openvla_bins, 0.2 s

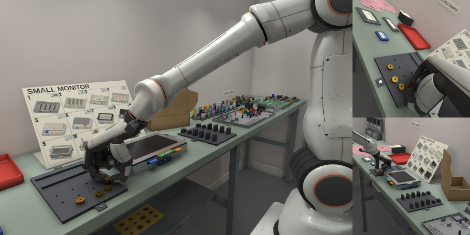R -195 186 603, -2 97 25, -98 -7 20, 4, tips 24 48 154, 25 84 156, 9 61 99, -14 57 88, -30 56 79. Base. Camera 339, -2 -97 -25

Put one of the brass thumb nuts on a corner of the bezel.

135 115 131 128 115 124 3 128 128 128 128 128 128 128 129 128 127 129 128 128 128 128 128 128 128
